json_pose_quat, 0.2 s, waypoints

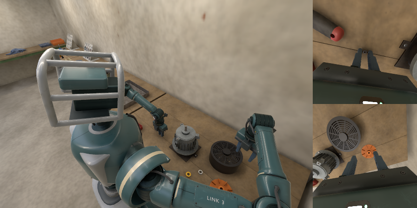R 476 -361 253, 0 1 -100, -16 -99 -1, 50. L 398 155 18, 1 -1 -100, 2 -100 1, 18. Base. Camera -29 -423 869, 46 64 -61, 76 -64 -10
{"right": {"position": [0.476, -0.361, 0.253], "rotation": [0.006, -0.997, 0.081, -0.001], "gripper": 0.050}, "left": {"position": [0.398, 0.155, 0.018], "rotation": [0.006, 1.000, 0.010, 0.004], "gripper": 0.018}, "base": [0.000, 0.000, 0.000]}

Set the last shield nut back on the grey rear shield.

{"left": {"position": [0.398, 0.156, 0.014], "rotation": [0.006, 1.000, 0.009, 0.004]}}
